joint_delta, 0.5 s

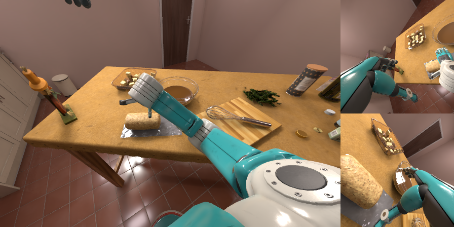R joints 47 22 -31 111 4 -113 54, 400 -146 129, 13 -5 -99, 86 -49 14, 63, tips 10 -25 70, 14 87 70, 3 88 71, -8 88 68, -21 83 54. L joints 128 -14 -49 41 55 -115 47, 344 -54 405, 0 0 -100, -100 0 0, 63, tips 10 8 81, 14 -69 82, 3 -70 83, -8 -70 80, -19 -69 68. Torso joints 492. Camera 97 -43 405, 60 -36 -71, -52 -86 0

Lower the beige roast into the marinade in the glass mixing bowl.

R517406423345433585544500t500500500i500500500m500501500r500500500l500500500 L501498500499500500501500
